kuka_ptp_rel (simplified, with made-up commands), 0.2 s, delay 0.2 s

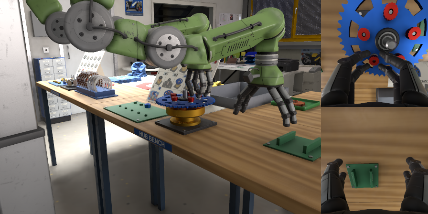R joints 28 -15 77 43 131 132 22, 459 -402 961, 0 0 -100, 16 99 0, 126, tips 19 -81 143, 18 80 143, -18 81 143, -18 -81 143. L joints -32 30 44 25 43 -123 -27, 558 -104 979, 0 0 -100, 21 98 0, 20, tips 18 18 147, 18 -18 147, -18 -19 147, -18 17 147. Torso joints 791. Base. Camera -272 -695 1183, 70 67 -25, 69 -72 -3

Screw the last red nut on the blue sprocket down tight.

L: GRIP(2.8)
L: SET_thumb({thumb_x 0.0, thumb_y -4.2, thumb_z 0.0})
L: SET_index({index_x 0.0, index_y 3.2, index_z 0.1})
L: SET_middle({middle_x 0.0, middle_y 3.4, middle_z 0.0})
L: SET_ring({ring_x 0.0, ring_y -2.7, ring_z 0.0})
